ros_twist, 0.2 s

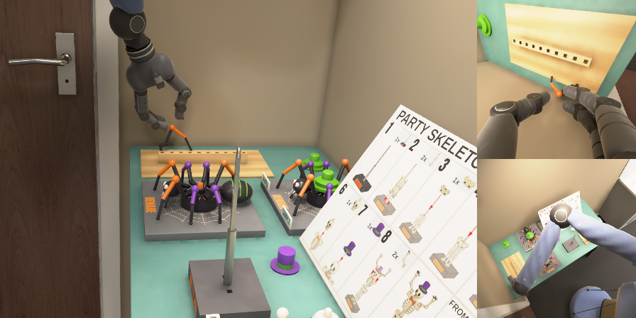R 862 8 900, 47 -3 -88, -76 50 -42, 22, tips 0 -23 177, 15 22 178, -15 22 178. Base. Camera 20 -826 1276, 75 55 -37, 61 -79 8

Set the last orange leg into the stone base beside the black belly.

twist: {linear: {x: 0.013, y: 0.004, z: -0.017}, angular: {x: 0.00, y: 0.00, z: 0.00}}
gripper: {position: 0.022}
thumb: {thumb_x: 0.000, thumb_y: 0.000, thumb_z: 0.000}
index: {index_x: 0.000, index_y: 0.000, index_z: 0.000}
middle: {middle_x: 0.000, middle_y: 0.000, middle_z: 0.000}
cmd_vel: {linear: {x: 0.000, y: 0.000}, angular: {z: 0.00}}
